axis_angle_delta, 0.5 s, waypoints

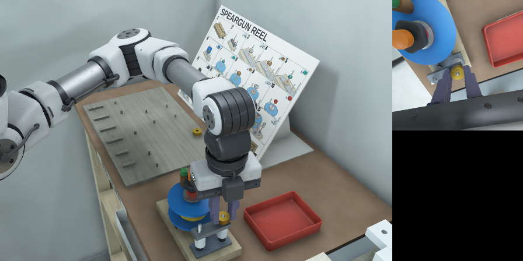R 544 -277 955, 0 0 -100, 93 -37 0, 22. Base. Camera 191 -638 1503, 51 64 -58, 78 -62 0

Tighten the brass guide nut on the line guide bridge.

position: 0.0 0.0 0.0; rotation: 0.01 0.00 -1.00 66.7; gripper: 0.0
base: 0.0 0.0 0.0
